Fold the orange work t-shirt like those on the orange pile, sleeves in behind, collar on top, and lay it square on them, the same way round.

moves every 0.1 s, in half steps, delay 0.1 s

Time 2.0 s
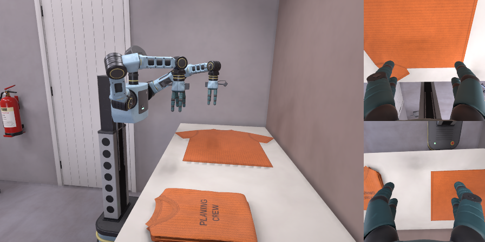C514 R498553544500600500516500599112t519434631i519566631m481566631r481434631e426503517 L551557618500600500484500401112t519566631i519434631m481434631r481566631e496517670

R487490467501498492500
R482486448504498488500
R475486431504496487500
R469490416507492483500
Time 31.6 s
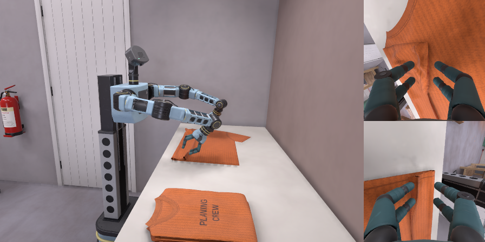C514 R512616562438578510423437512038t519473631i519527631m481527631r481473631e477554530 L553616674463589528571546446038t518527631i519473631m481473631r481527631e506551692

R537460496496500473500 L523460486483500479500
R531466495496500477500 L520466487485500481500
R523476498497500483500 L513474492490500486500
R511486498
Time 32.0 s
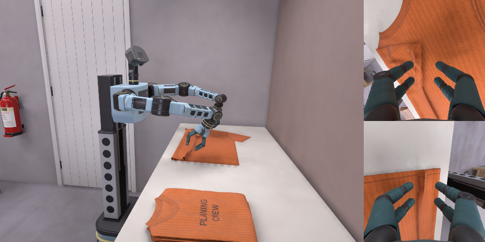C514 R519611561450586508415449513041t519471631i519529631m481528631r481471631e476550528 L557611672474594520575533443042t518529631i519471631m481471631r481529631e505546697

hold
hold
L498498500
hold
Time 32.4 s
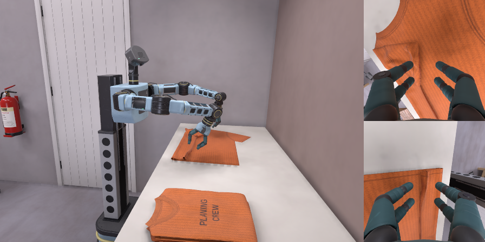C514 R521609561454588507413453514042t519471631i519529631m481529631r481471631e476548528 L559609671477596518576529442042t518529631i519471631m481471631r481529631e504545698

R496500501500500498500 L496500501
R491504503499500494500 L485504504498500498500
R483508503498500488500 L473508506495500495500
R475512504497500481500 L460514510493500491500e482486558
R469516505496500475500 L449518512492500488500e471488574
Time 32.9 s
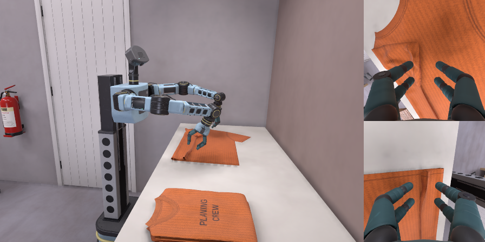C514 R520610561457590507411456514042t519471631i519529631m481529631r481471631e475548527 L557610671478596517576528442042t518529631i519471631m481471631r481529631e504545700

R466520507495500471500 L443522513490500486500
R464524506495500467500 L441526513488500486500
R466528507496500465500 L445528513486500486500
R466530507496500463500 L449532514486500486500
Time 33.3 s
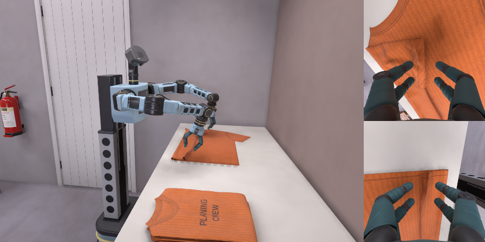C514 R515613562471596504406471515042t519471631i519529631m481529631r481471631e469547519 L549613673486598512578519440042t518529631i519471631m481471631r481529631e499543712

R470534507496500465500 L455532513487500484500
R475534506495500469500 L462534510486500486500
R481536503496500475500 L470536509488500488500
R485536504497500481500 L478538509491500490500
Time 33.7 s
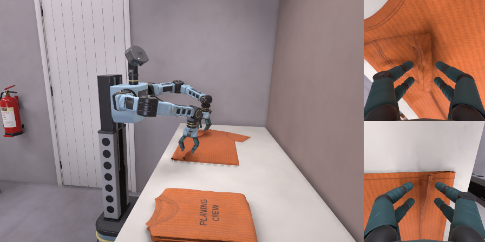C514 R512619562489599501402489516042t519471631i519529631m481529631r481471631e462547513 L543618675494600505579508439042t518529631i519471631m481471631r481529631e493545723

R488536502498500486500 L482536509493500493500
R490532500500500488500e493506495 L487534508495500493500
R492528501500500490500 L489530506495500493500
R496524499499500492500 L493526505
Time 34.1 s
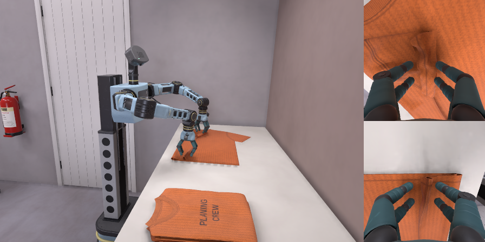C514 R510624563497600500401497516042t519471631i519529631m481529631r481471631e459549511 L541624676498600502579502439042t518529631i519471631m481471631r481529631e490547727

R504520501 L502518500
R514512498 L511510494498500498500
R525506496 L519504485
R531502495 L524502480
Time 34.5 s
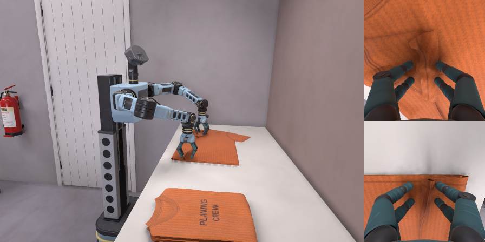C514 R511627563500600500401500516042t519471631i519529631m481529631r481471631e459550511 L541627676500600500579500439042t518529631i519471631m481471631r481529631e489548728

R536502494 L528500476
R539500494 L533500475
R541500495 L535500473
R543500495 L535500473
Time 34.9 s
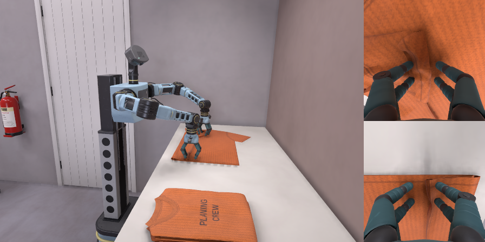C514 R518628562500600500401500516042t519471631i519529631m481529631r481471631e463550513 L546628672500600500579500439042t518529631i519471631m481471631r481529631e494549722

R543500495 L533498471
R543500495 L533498473
R543498495 L533498471
R544498493 L535498471
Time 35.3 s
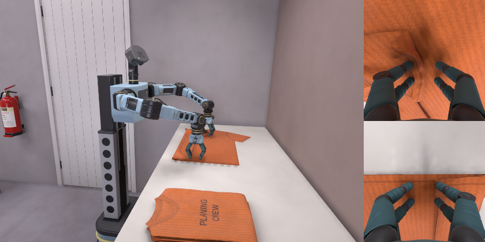C514 R524628561499600500401499516042t519471631i519529631m481529631r481471631e465551516 L551628668500600500579500439042t518529631i519471631m481471631r481529631e496549718

R544496493 L535498471
R543496495 L535496473
R543490495 L535490473
R543482495 L535482471
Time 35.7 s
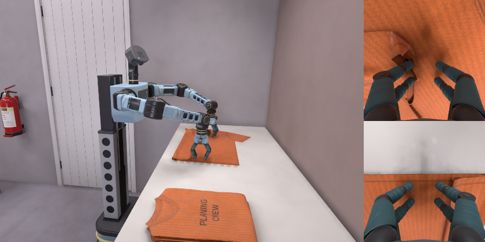C514 R531628560499600500401499516042t519471631i519529631m481529631r481471631e469552519 L557627664500600500579500439042t518529631i519471631m481471631r481529631e500550712

R546468493 L535470471
R545458495 L535458471
R541448495 L533448473
R535446496 L528446476
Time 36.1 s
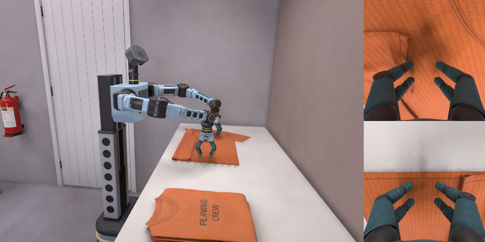C514 R538623559499600500401499516042t519471631i519529631m481529631r481471631e472551523 L563623660500600500579500439042t518529631i519471631m481471631r481529631e502550705

R523458498 L519458485
hold
hold
hold
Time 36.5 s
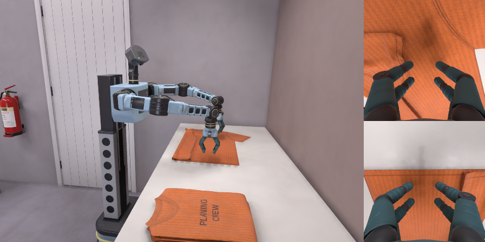C514 R542617559500600500401500516042t519471631i519529631m481529631r481471631e474549525 L566617657500600500579500439042t518529631i519471631m481471631r481529631e504548701

hold
R498498500
hold
B506500498
B515501495
B527501492
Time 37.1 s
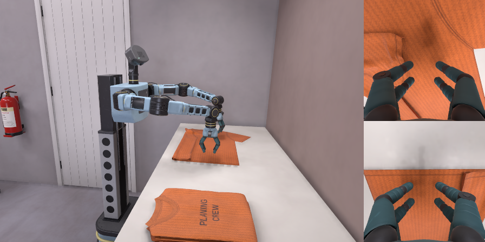C514 R542617559500600500401500516042t519471631i519529631m481529631r481471631e474549525 L566617657500600500579500439042t518529631i519471631m481471631r481529631e504548701

B537501490
B545501488
B549501486
B550501486
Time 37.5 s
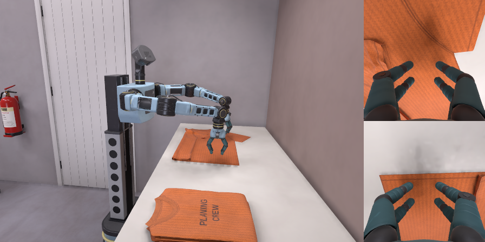C514 R557617552500600500402500519042t519471631i519529631m481529631r481471631e489549521 L584617650500600500577500437042t518529631i519471631m481471631r481529631e526548694

B549501486
B545502487
B538502489
B529501492
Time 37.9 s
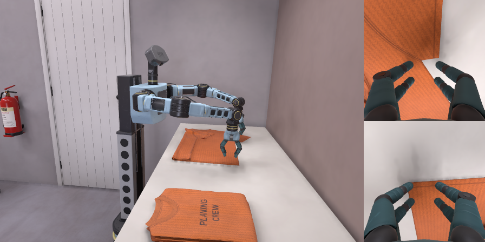C514 R573617544500600500403500523042t519471631i519529631m481529631r481471631e504549515 L604617640500600500575500434042t518529631i519471631m481471631r481529631e547548688

B518500495
B508500497
hold
hold
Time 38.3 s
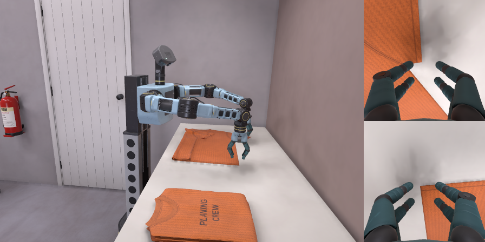C514 R578617540500600500403500524042t519471631i519529631m481529631r481471631e507549513 L611617637500600500574500433042t518529631i519471631m481471631r481529631e552548686

hold
hold
hold
hold
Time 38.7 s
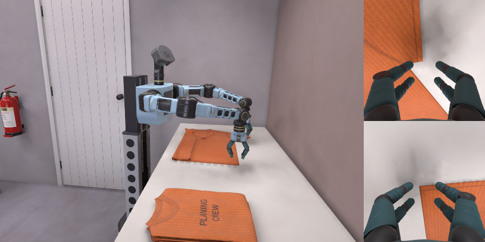C514 R578617541500600500403500524042t519471631i519529631m481529631r481471631e507549514 L610617637500600500574500433042t518529631i519471631m481471631r481529631e552548685

hold
hold
hold
L498500502
